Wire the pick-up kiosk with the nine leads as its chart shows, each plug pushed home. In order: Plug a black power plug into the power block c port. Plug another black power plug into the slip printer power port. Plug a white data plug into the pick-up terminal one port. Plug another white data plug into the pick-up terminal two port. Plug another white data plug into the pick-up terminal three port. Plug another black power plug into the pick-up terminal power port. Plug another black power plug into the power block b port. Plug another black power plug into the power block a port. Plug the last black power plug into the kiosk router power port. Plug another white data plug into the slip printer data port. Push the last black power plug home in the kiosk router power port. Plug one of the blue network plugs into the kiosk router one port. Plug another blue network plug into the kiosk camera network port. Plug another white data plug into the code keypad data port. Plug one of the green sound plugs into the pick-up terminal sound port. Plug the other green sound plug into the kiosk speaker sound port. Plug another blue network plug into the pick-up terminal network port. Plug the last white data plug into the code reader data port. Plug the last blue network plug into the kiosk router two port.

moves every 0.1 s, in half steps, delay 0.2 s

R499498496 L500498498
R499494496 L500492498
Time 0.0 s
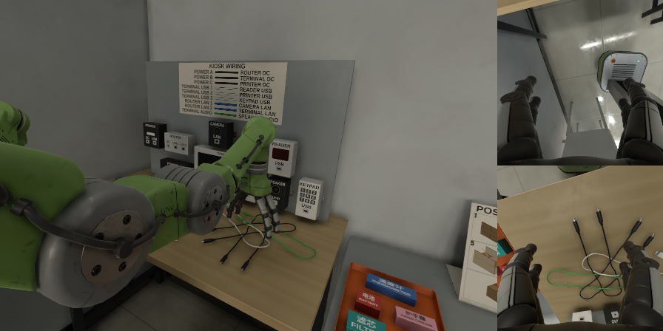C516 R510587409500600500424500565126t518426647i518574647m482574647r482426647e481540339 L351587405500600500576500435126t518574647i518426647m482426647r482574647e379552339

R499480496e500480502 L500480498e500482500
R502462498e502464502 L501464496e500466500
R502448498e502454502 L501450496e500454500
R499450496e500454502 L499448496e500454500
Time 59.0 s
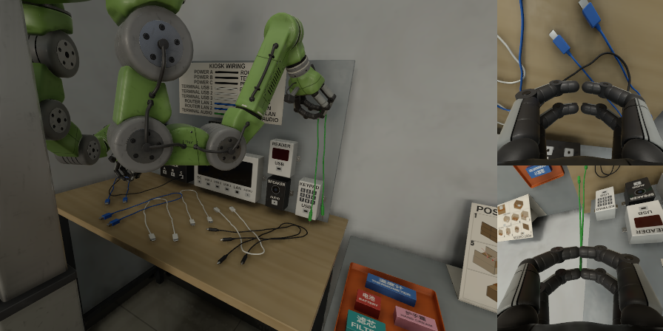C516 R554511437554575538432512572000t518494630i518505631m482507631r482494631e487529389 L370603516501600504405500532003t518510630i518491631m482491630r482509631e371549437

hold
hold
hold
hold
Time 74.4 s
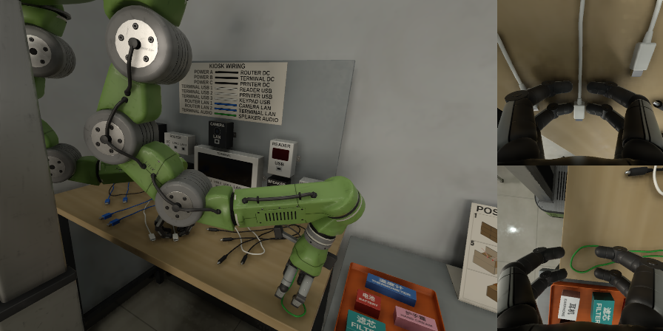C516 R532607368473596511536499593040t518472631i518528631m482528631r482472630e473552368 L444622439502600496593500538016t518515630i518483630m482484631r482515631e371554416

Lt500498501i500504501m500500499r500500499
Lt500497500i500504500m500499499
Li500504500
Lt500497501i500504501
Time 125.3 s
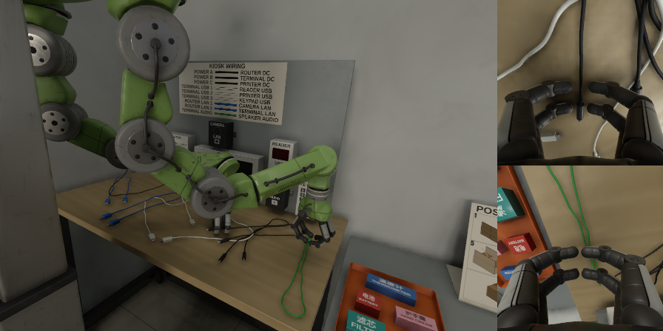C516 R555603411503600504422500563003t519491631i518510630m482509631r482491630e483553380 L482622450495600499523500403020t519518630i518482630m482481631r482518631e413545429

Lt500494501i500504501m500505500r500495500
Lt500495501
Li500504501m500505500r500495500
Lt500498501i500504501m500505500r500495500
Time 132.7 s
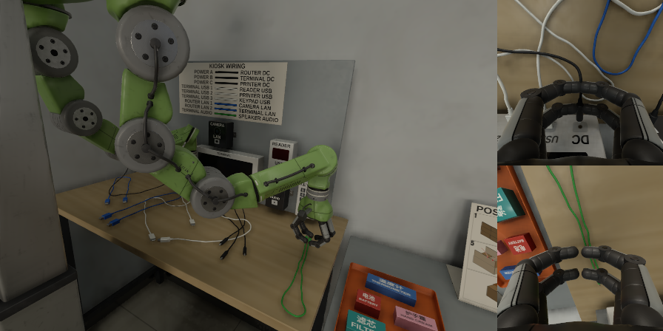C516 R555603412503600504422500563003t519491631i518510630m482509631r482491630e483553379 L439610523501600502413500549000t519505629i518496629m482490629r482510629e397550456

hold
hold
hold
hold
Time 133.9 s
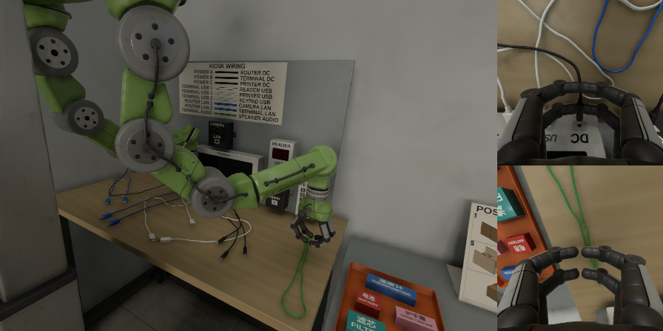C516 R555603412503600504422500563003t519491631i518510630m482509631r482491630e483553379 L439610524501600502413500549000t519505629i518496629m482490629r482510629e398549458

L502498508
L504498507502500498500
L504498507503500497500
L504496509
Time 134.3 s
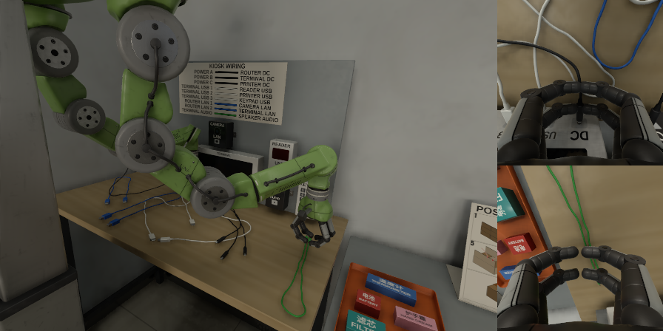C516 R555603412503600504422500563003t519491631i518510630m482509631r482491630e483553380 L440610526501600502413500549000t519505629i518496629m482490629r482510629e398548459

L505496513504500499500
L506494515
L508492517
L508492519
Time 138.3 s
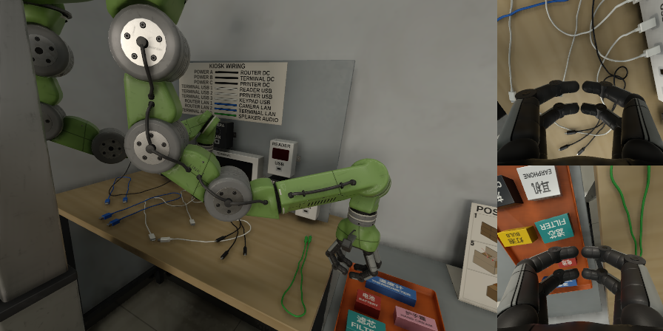C516 R572603380502600504422500563003t519491631i518510630m482509631r482491630e494550372 L463589472492598516589500546003t519510631i518491630m482491630r482509630e400543430

L554508422508590500500t500503500i500497500m500497500r500503500
L555520416508590498500t500508500i500492500m500491500r500509500
L556532413507588496500t500508500i500491500m500491500
L554550412507584496500t500506500
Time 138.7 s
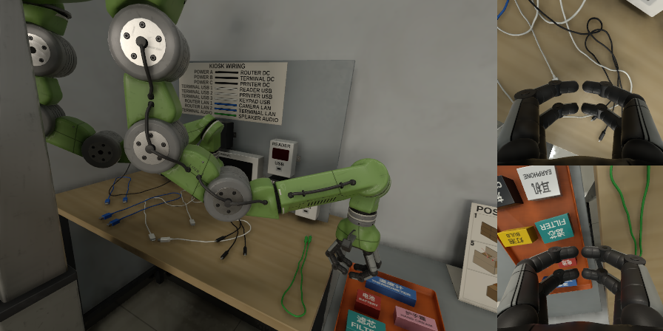C516 R572603380503600504422500563003t519491631i518510630m482509631r482491630e494550372 L475591456504597524598501481009t519513631i518488630m482488630r482512630e399545423

L549562417507574494500
L538566434503548493500
L524560453499522496500
L511550475
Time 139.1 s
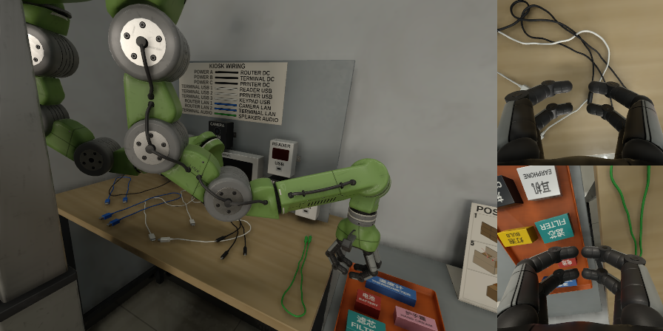C516 R572603380503600504422500563003t519491631i518510630m482509631r482491630e494550372 L486603439518596523576501435021t519519631i518481630m482482631r482518631e398549419

L502536491499502496500
L498518500
L496506501
Le504484499
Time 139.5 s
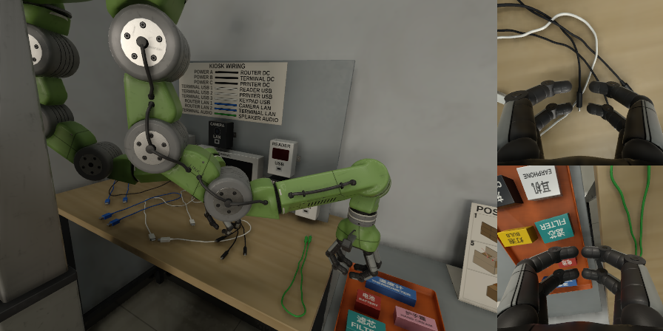C516 R572603380502600504422500563003t519491631i518510630m482509631r482491630e494550372 L488611436520596522573500432021t519519631i518481630m482481631r482518631e398551418

hold
hold
L497510497
L495522497
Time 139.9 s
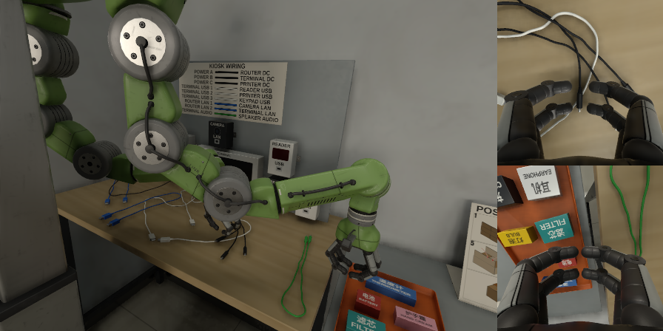C516 R572603380503600504422500563003t519491631i518510630m482509631r482491630e494550372 L488611436520596522574500432021t519519631i518481630m482481631r482518631e398550418

L493532497
L495534497500502500500
L495530497
L498522498t500495500i500503500m500503500r500497500
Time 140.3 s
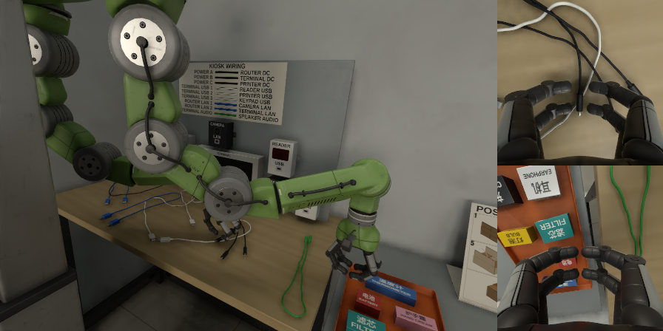C516 R572603380503600504422500563003t519491631i518510630m482509631r482491630e494550372 L487617436520596522573500432022t519519631i518481630m482481631r482518631e398552418

L498512498t500493500i500505500m500505500r500495500
hold
Lt500496500i500505500m500505500r500495500
L496500501t500497500i500505500m500505500r500495500
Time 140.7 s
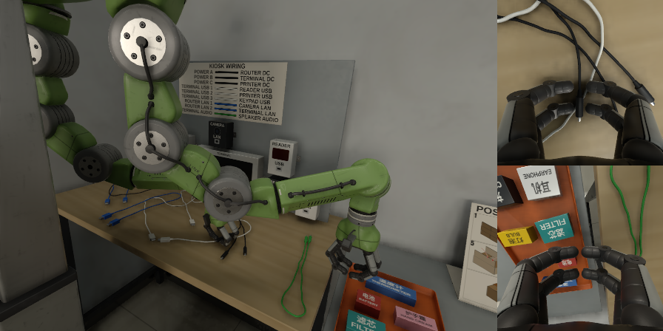C516 R572603380503600504422500563003t519491631i518510630m482509631r482491630e494550372 L488620435520596521573500432012t519513631i518485630m482485630r482514630e398553418

Li500505500m500505500r500495500
Lt500497500i500505500m500499500r500501500
Lt500496500i500505500m500499500r500501500
Lt500496500i500505500
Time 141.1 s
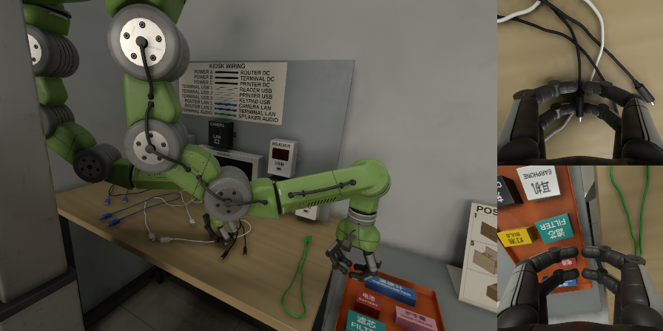C516 R572603380503600504422500563003t519491631i518510630m482509631r482491630e494550372 L487620435520596521573500432003t519510631i518490630m482488631r482512631e398553418

Lt500496500i500505500
Lt500496500i500505500
Lt500495499i500506499
Lt500499498i500504497m500503499r500497499
Lt500494495i500510493m500509496r500491496
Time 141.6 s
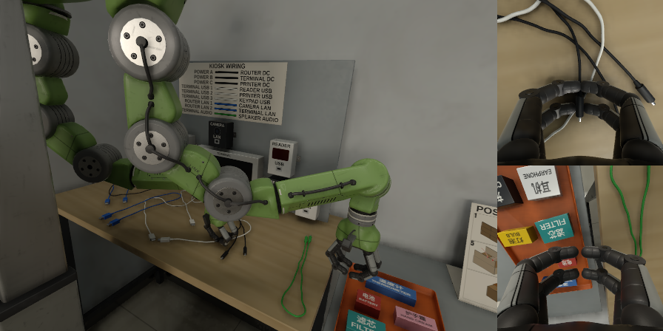C516 R572603380503600504422500563003t519491631i518510630m482509631r482491630e494550372 L487620435520596521573500432000t519506632i518494632m482487630r482513630e398553418

Lt500486488i500521483m500521487r500479487
Lt500479482i500529473m500529477r500471477
Lt500479482i500530472m500529476r500470476
Li500530473m500529477r500471477
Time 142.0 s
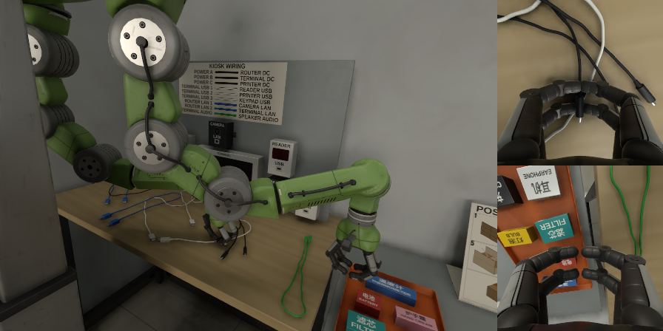C516 R572603380502600504422500563003t519491631i518510630m482509631r482491630e494550372 L487621435520596521573500432000t519505630i518495630m482489629r482511629e398553418

Lm500528479
L490488500500504500500r500472478
L482480504500512500500
L476482514500540500500
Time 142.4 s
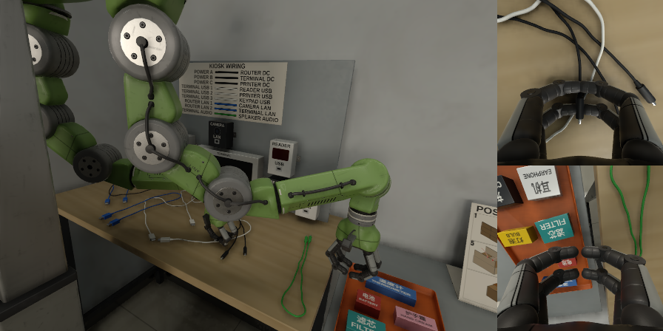C516 R572603380503600504422500563003t519491631i518510630m482509631r482491630e494550372 L487620435520596521573500431000t519504630i518495630m482490628r482510629e397553418

L475490524500566500500
L475500534500570500500
L476506538500558500500
Re502502500 L477512532500534500500e483496508
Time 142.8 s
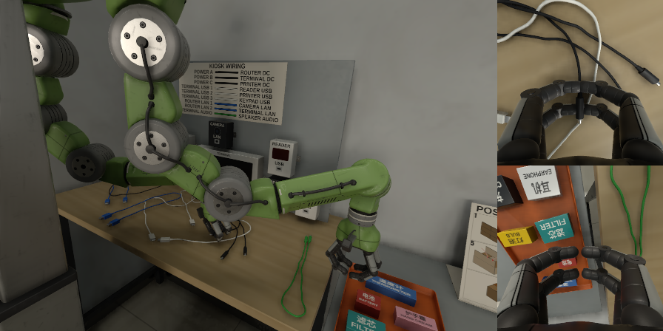C516 R572603380502600504422500563003t519491631i518510630m482509631r482491630e494550372 L483617439526596513546500411000t519504630i518495630m482490628r482510629e390553420

Re502504500 L481514523i500529474e488496503
L489510513t499488489i500521483m500521487r500479486
L493504504t499502497i500503494m500505497r500495496
Lt500513502i500488500m500493502r500507502
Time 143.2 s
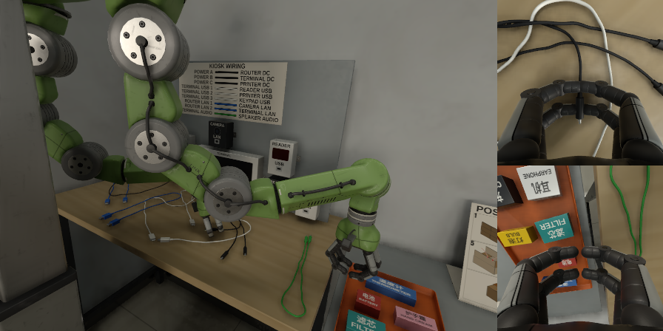C516 R572603381503600504422500563003t519491631i518510630m482509631r482491630e494551372 L479620445528596508527500404000t519504630i518495630m482490628r482510629e387553421

Lt500513502i500486501m500491502r500509502
Lm500491502r500509502
Lt500504500m500495501
Lm500499500r500503500
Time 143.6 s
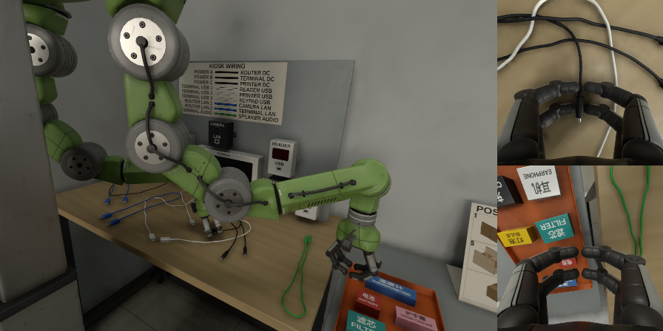C516 R572603380503600504422500563003t519491631i518510630m482509631r482491630e494551372 L479620445528596508527500404015t518516631i518486630m482484630r482516630e387553421

Lr500501500
hold
hold
hold
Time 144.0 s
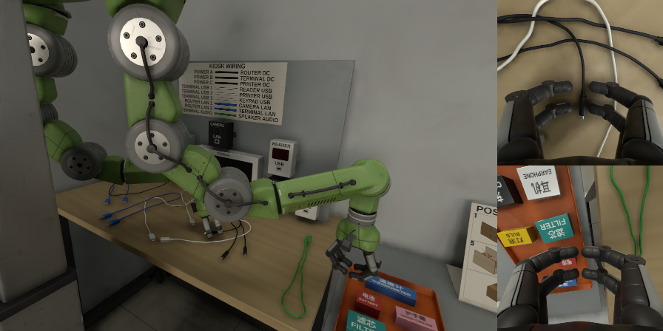C516 R572603380502600504422500563003t519491631i518510630m482509631r482491630e494551372 L479620445528596508527500404021t518518631i518482630m482481630r482519630e387553421

Lr500500501
hold
Lr500499501
hold
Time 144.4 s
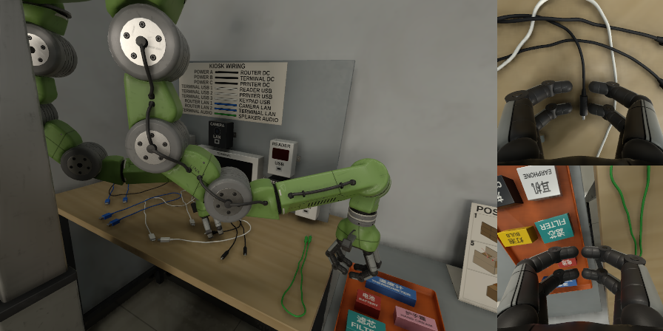C516 R572603380503600504422500563003t519491631i518510630m482509631r482491630e494551372 L479620445528596508527500404021t518518631i518482630m482481630r482519630e387553421

L498498500
L498488500
L498480500498500502500
Re500492500 L502476500495500515500r500500499e507498503
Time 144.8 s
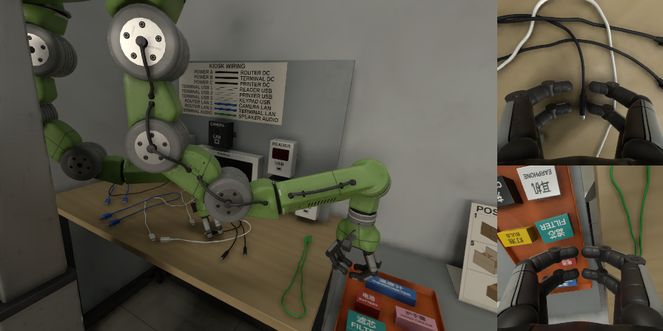C516 R572603380503600504422500563003t519491631i518510630m482509631r482491630e494551372 L479620445528596508527500404021t518518631i518482630m482481630r482519631e387553421

L504478501492500528500
L509480502490500537500
L511482504489500540500
L509484502493500530500
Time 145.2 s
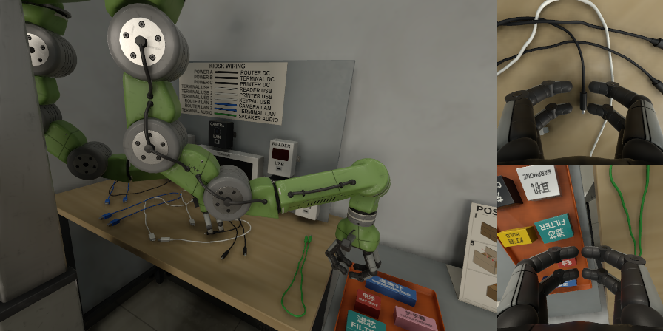C516 R572603380502600504422500563003t519491631i518510630m482509631r482491630e494550372 L479616445515599504527500404021t518518631i518482630m482481630r482518630e398550424

R498498498 L506486501494500520500
L500492500
hold
L496496499500500500500
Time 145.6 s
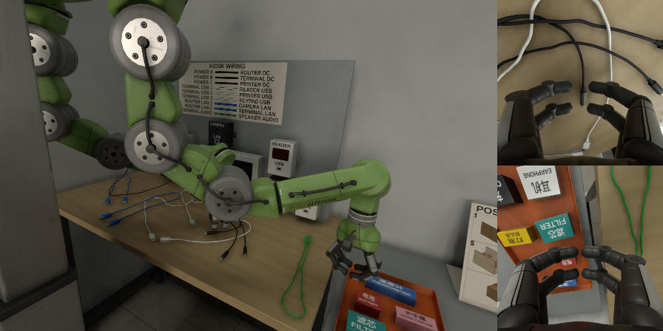C516 R572603380502600504422500563003t519491631i518510630m482509631r482491630e494550372 L481613446496600498527500404021t518518631i518482630m482481630r482519630e409544427

hold
hold
R492500510 L490500510500494500500t500497500i500502500m500503500r500498500
R483498522 L477498526500484500500t500495500i500505500m500505500r500495500
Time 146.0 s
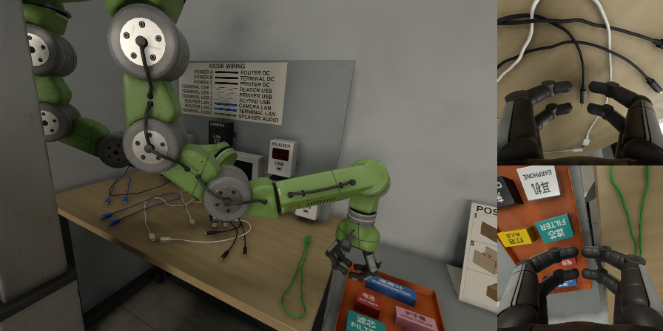C516 R572603380503600504422500563003t519491631i518510630m482509631r482491630e494550372 L481613446495600498527500404021t518518631i518482630m482481630r482519630e409544427

R465496543 L456494549500468500500
R451496563 L440492569500450500500t500496500i500505500m500505500r500495500
R437498582 L425492587500432500500t500497500i500505500m500505500r500495500
R431498594 L419492592500418500500t500497500
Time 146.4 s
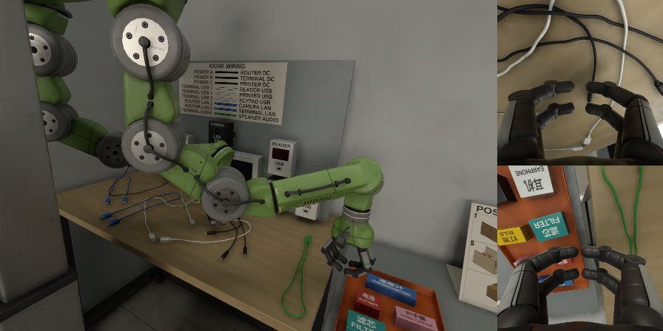C516 R568603387503600504422500563003t519491631i518510630m482509631r482491630e489551374 L475612453496600498543500410012t518514631i518486630m482485630r482514630e404545429

R430498596 L420492590500414502500t500501500i500501500m500501500r500499500
R431500594 L423492583500412502500t500496497i500507496m500507496r500493496
R437500584 L425492577502410502500t500499500i500501500m500501500r500499500
R445500572 L426492570502412502500t500497498i500505498m500505498r500495498
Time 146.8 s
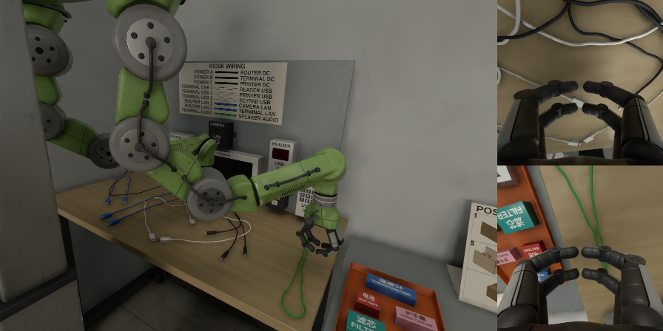C516 R554603407503600503422501563003t519491631i518510630m482509631r482491630e480554378 L459611472498600495586499449006t518512631i518489630m482489630r482511630e395548433

R459498553 L429492565500412502500t500493496i500510495m500510495r500490495
R474498531 L430494561500412502500t500500501i500498502m500498502r500502502
R489498513 L431492559500410502500m500497502r500503502
L430492553500410502500
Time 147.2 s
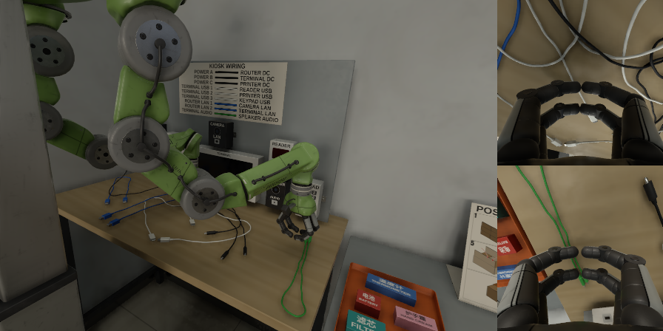C516 R544603420503600503422500563003t519491631i518510630m482509631r482491630e476555380 L444609487501600494599500511000t518507628i518495628m482494628r482506628e389549435

L429492547502412502500i500498501
L425494542502412502500
R498498498 L424494534500412500500
L422494528500412500500
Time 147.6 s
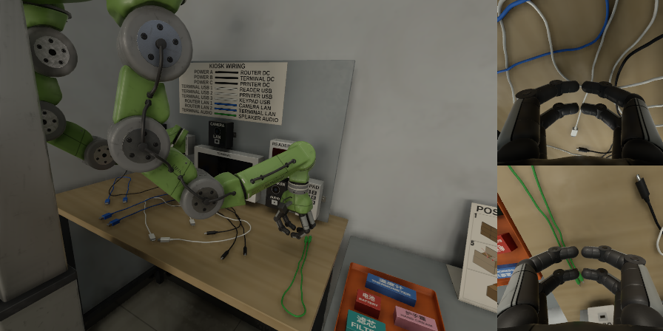C516 R543603421503600504422500563003t519491631i518510630m482509631r482491630e476555380 L428608499504600497566500575003t518509631i518491631m482491630r482509630e384551436

L421492522500412502500
L420492518500412502500
L420494516500412502500
L419494514500412502500
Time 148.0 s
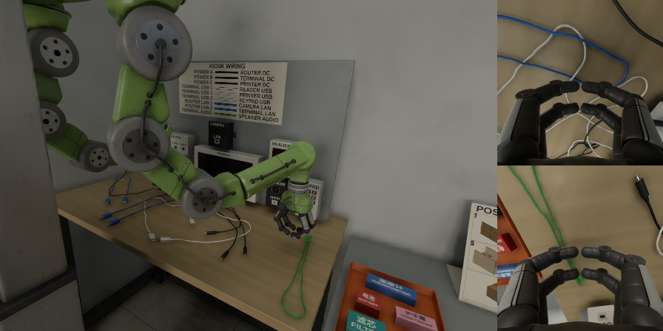C516 R543603421503600504422500563003t519491631i518510630m482509631r482491630e476555380 L413606504505600499515500599003t518509631i518491631m482491630r482509630e379553434

L417492515500412500500
L414492518500412500500
L408492521498412502500
L405492524498414502500
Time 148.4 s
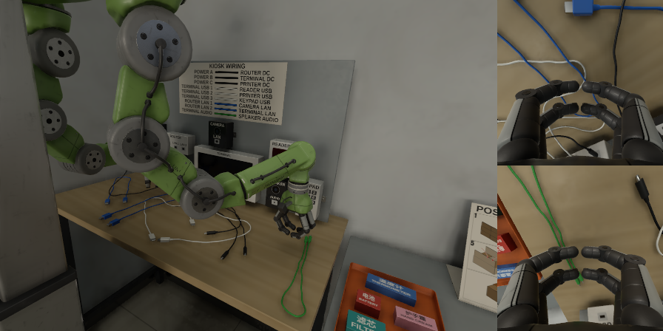C516 R543603421503600504422500563003t519491631i518510630m482509631r482491630e476555380 L396605508505600502452500588003t518509631i518491631m482491630r482509630e375555432

L409492525500426500500
L417492525500440500500
L438492518500460502500
L461494511500476502500
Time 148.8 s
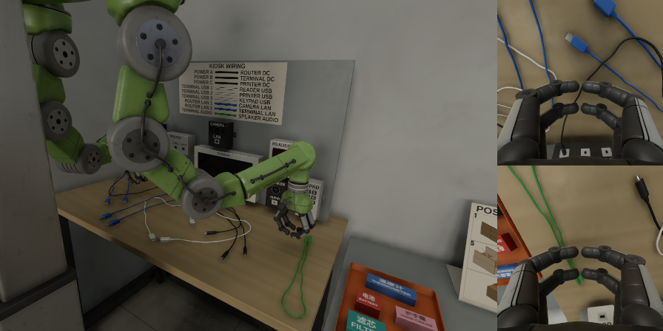C516 R543603421503600504422500563003t519491631i518510630m482509631r482491630e476555380 L377604513503600504412501547003t518509631i518491631m482491630r482509630e372555436

L482498504500490502500
L494500499
hold
hold
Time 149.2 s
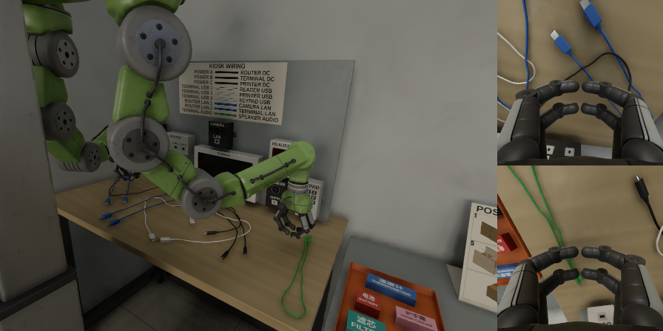C516 R543603421503600504422500563003t519491631i518510630m482509631r482491630e476555380 L370603516502600504405500532003t518509631i518491631m482491630r482509630e371555438

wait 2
L502498498
R502500498
hold
L500500498
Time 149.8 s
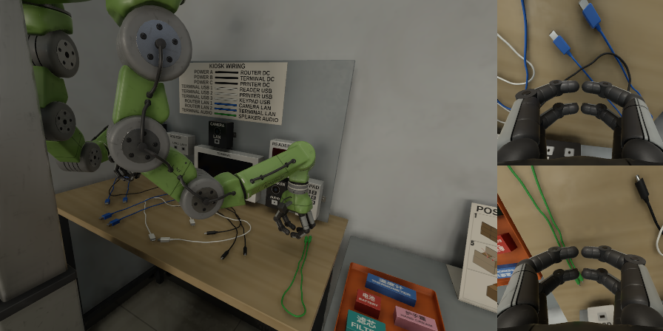C516 R543603421503600504422500563003t519491631i518510630m482509631r482491630e477555380 L370603516502600504405500533003t518509631i518491631m482491630r482509630e371555437

hold
R500498498 L502500498t500503500i500497500m500497500r500503500
R508498492 L511498493500506500500t500508500i500492500m500491500r500509500
R522498481 L526500490500516500500t500508500i500491500m500491500
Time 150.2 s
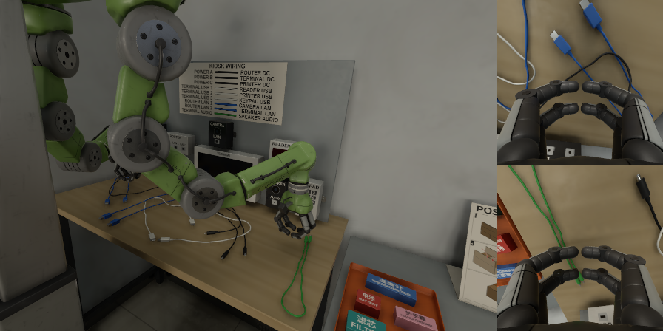C516 R543603421503600504422500563003t519491631i518510630m482509631r482491630e477555380 L370603516502600504406500533005t518511631i518490631m482490630r482510630e371555437

R539500464 L551500482500536500500t500506500
R551500453 L572500475500556500500
R546500459 L586500472500574500500
R531500472 L590502473500584500500
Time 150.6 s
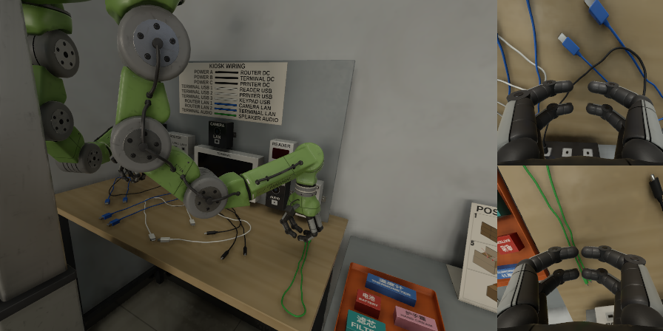C516 R551603415502600504422500563003t519491631i518510630m482509631r482491630e481554380 L380603513502600504416500555020t518518631i518482631m482482630r482518630e373555435

R513498487 L587502476500590498500
L580502482500590498500
L576502485500590498500
L576502485500590498500
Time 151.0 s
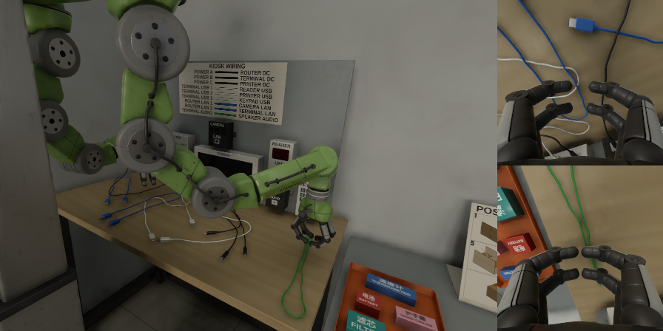C516 R555603411502600504422499563003t519491631i518510630m482509631r482491630e483553380 L399604508503600502466500594021t518519631i518482631m482482630r482518630e376554433

L576500485500590498500
L576500485500590498500
L575502479500592498500
L574500475502592498500
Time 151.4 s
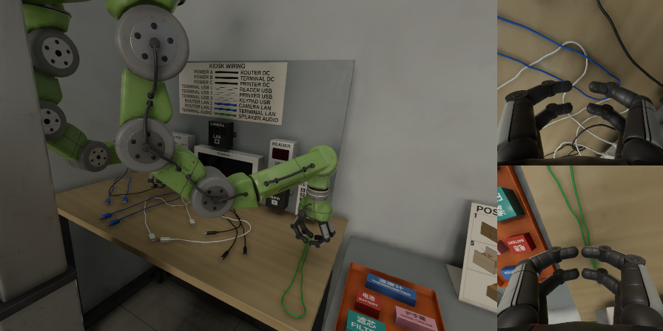C516 R555603412503600504422500563003t519491631i518510630m482509631r482491630e483553380 L415604504504600498531501595021t518519631i518482631m482482630r482518630e381552436

L571500469502590498500
L572500463500590498500
L570500457500590498500
L569500451500590498500
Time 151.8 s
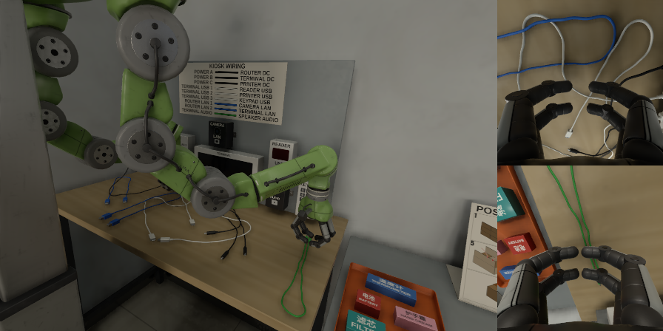C516 R555603412503600504422500563003t519491631i518510630m482509631r482491630e483553380 L431605498502600496583500556021t518519631i518482631m482482630r482518630e386550437

L565502444500590498500
L564500438500590498500
L564502432500590500500
L566502430500590500500
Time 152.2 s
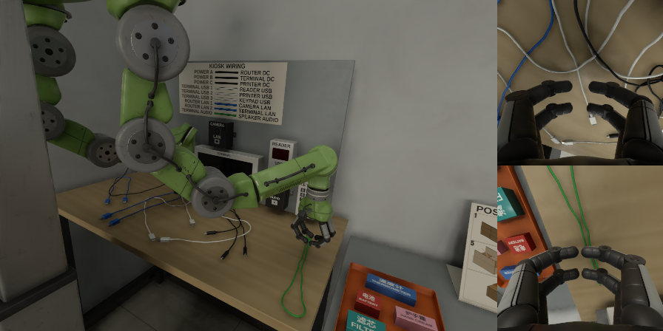C516 R555603412503600504422500563003t519491631i518510630m482509631r482491630e483553380 L446605487499600495600500492021t518519631i518482631m482482630r482518630e391548436

L569502425500590498500
L572502418498590498500
L576500409498588498500
L578500402500584498500
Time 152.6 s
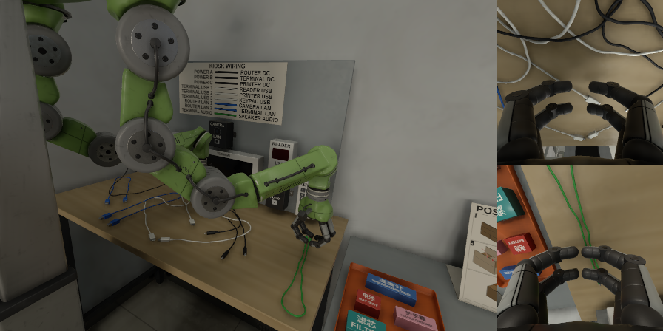C516 R555603412503600504422500563003t519491631i518510630m482509631r482491630e483553380 L462606468496600497568501427021t518519631i518482631m482482630r482518630e397546432

L571502408500568498500
R498498498 L562506420500546498500
L551514435498522498500
L539520448
